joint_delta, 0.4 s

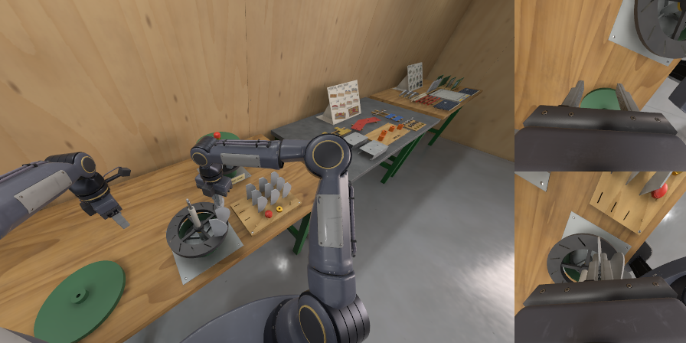R joints -1 42 45 84 -44 82 95, 476 -34 171, 1 0 -100, -66 -75 -1, 2. L joints 7 27 8 80 -24 76 -53, 513 284 176, 0 -1 -100, -86 -51 1, 60. Torso joints 503. Base. Camera 52 -28 672, 70 -26 -66, -35 -94 0

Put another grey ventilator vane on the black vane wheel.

R481450464564541467700498 B500500500
